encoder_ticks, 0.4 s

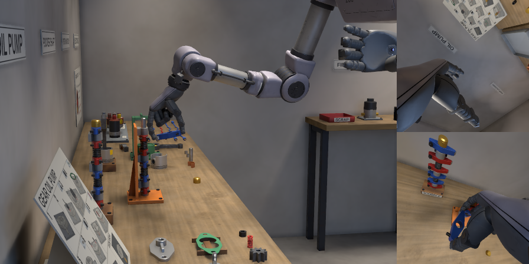R joints 6 18 101 5 -87 38, 468 -401 229, -17 15 -97, 79 -57 -22, 51, tips 14 1 125, 24 89 126, 5 45 63, -12 43 56, -28 40 51. L joints -50 15 138 -90 -35 3, 294 366 472, 49 86 12, -87 49 6, 96, tips 15 12 123, 26 -105 124, 5 -106 125, -16 -106 122, -40 -102 103. Torso joints 689. Base. Camera 912 1210 504, -31 -94 -16, -95 32 0
2119,2254,3192,2100,1062,2482,51,14,1,125,24,89,126,5,45,63,-12,43,56,-28,40,51,1477,2220,3620,1019,1648,2079,96,15,12,123,26,-105,124,5,-106,125,-16,-106,122,-40,-102,103,689,0,0,2048

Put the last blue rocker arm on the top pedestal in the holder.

2144,2259,3198,1967,957,2718,35,17,20,125,23,72,125,5,45,63,-12,42,56,-28,40,51,1478,2219,3620,1019,1648,2079,96,15,12,123,26,-105,124,5,-106,125,-16,-106,122,-40,-102,103,689,0,0,2048
